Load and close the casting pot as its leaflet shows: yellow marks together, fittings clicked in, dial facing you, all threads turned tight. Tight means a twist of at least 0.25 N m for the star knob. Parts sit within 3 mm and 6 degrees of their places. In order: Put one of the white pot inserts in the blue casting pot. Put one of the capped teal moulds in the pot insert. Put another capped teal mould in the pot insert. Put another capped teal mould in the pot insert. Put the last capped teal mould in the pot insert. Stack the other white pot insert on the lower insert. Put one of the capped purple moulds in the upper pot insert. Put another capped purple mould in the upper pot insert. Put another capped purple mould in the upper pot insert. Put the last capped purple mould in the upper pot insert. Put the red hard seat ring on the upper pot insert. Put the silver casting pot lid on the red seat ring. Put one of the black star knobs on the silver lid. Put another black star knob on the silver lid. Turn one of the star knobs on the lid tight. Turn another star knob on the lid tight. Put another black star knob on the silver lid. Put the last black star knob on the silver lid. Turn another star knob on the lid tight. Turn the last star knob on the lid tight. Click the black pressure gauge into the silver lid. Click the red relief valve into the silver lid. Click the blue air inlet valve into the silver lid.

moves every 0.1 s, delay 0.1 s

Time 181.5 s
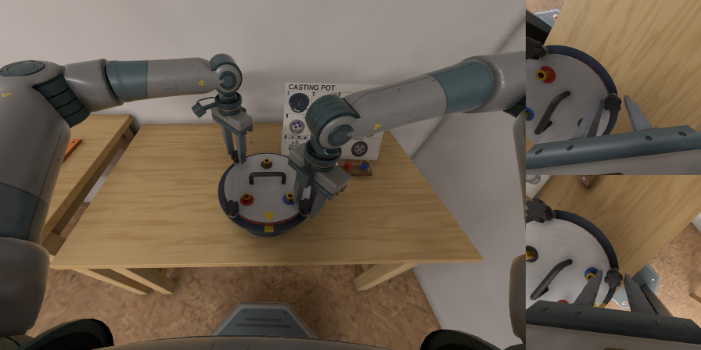C549 R529614319500600499565499424051e612531324 L478614369500600499424501565051e400543335

R500499498500427501500 L500499499500427500500
R500499499500425500500 L500499499500425500500e501496500
R500499500500424500500e501504500 L500499499500425500500
R500500500500424500500 L500499499500424500500
R500499499500424500500 L500499499500424500500
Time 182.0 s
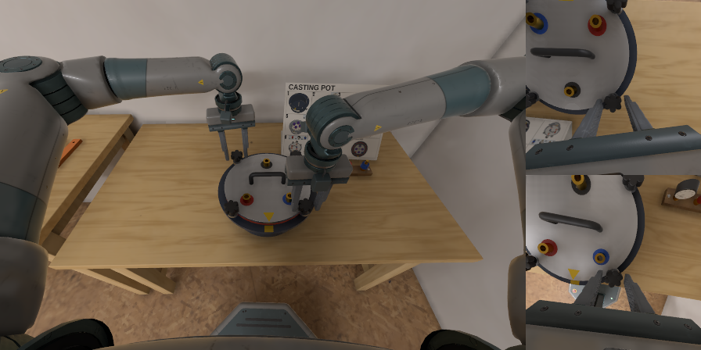C549 R529614319500600500599500516051e612533325 L478614369500600500404500470051e400541335

R500500499500425500500e501507501 L500499499500424500500
R499499499500425500500 L500499499500425500500
R499500499500425500500 L500499499501425500500e502493500
R499499499500424500500 L500500499501425500500
R500500499500424500500e503505500 L500500499501424500500
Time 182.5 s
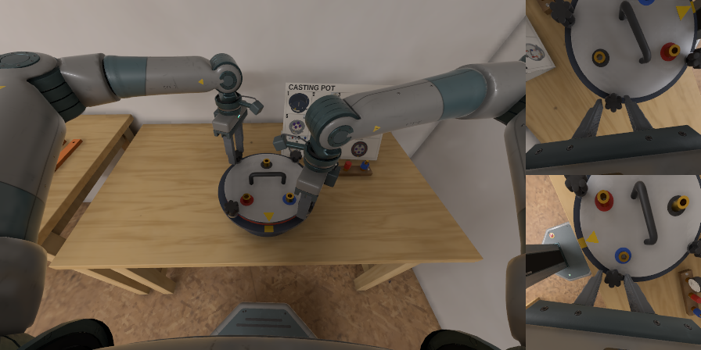C549 R529614319500600500536500593051e612535325 L478614369500600500478500403051e401539335

R500499499500424500500 L500499498500424500500
R500500499500425500500 L500499499500424500500
R500499499500425500500e502506500 L500499499500425500500e501494500
R500500499500425500500 L500499499501425500500
R500499499500424500500 L500499499501425500500
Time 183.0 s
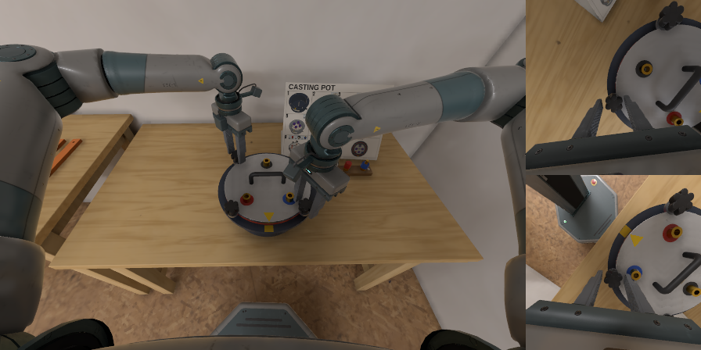C549 R529614319500600500438500578051e613537325 L478614369500600500573500432051e401537334

R500500498500424500500e501505500 L500499498500425500500
R500499499500424500500 L499500499500424500500
R500499499500425500500 L500499499500424500500e503493500
R500499499500425500500 L500499499500424500500
R500499499500425500500e501505500 L500498499500425500500
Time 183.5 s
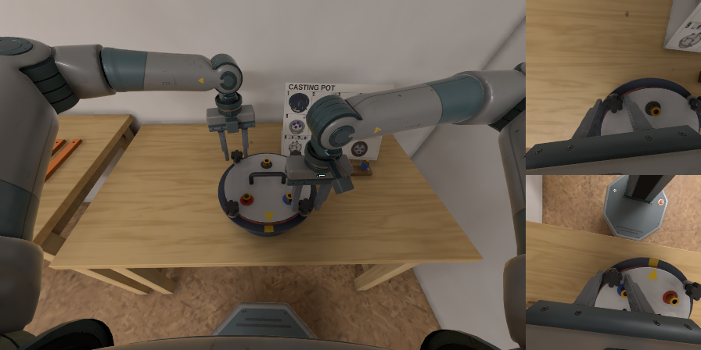C549 R529614319500600500401500485051e613539325 L478614369500600500596500529051e401534334

R500500499500428500500 L500499499500429500500
R500500499500447500500 L500499499500448500500
L500499499500470500500
R500499499
hold
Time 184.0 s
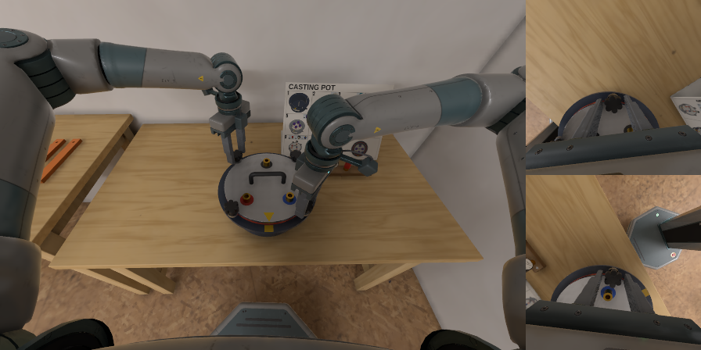C549 R529614319500600500439499421051e613541325 L478614369500600500549500587051e402531334

hold
hold
R499499499500512500460 L500499499500512500460
R500499499500526500460e498497500 L500499499500526500460
R500499499500544500460 L500499499500544500462
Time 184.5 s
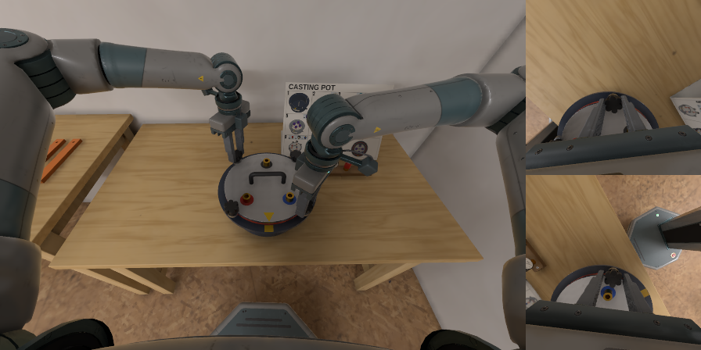C549 R529614319500600500436500424038e613541325 L478614369500600500552500585037e402531334

R499499499500557500490 L500499499501557500500
R499499499500565499490e498496501 L500499499501565500500
R500499499500568499490 L499499499500569500500
R500499499500569499500 L499499499500570500500e501505501
R500499499500570499500 L499499499500570500500
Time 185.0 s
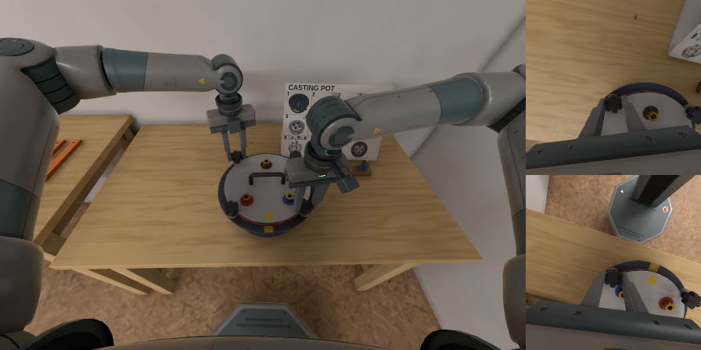C549 R529614319499600500400499493037e613540325 L478614369500600500598500521037e401535334

R500499499500570499500e499495500 L499499498500570500500
R500499499500570499500 L499499498500570500500
R500499499500570499500 L499499498500570500500
R500499499500570500500e499494499 L498499499500570500500
R500499499500570500500 L498499499500570500500
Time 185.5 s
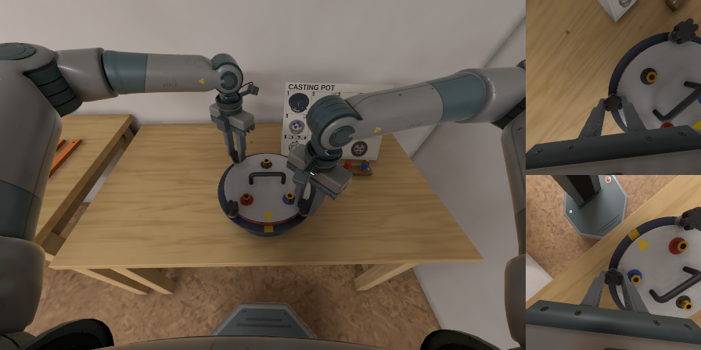C549 R529614319500600500437500578037e613538325 L478614369500600500573500432037e401536334

R499499499500570500500 L498499499500570500500e498505500
R499499499499569500500 L498499499500569500500
R499499499499569500500 L498499499500569500500
R499499499500570500500e500497500 L498499499500569500500
R499499499500570500500 L498499500500570500500
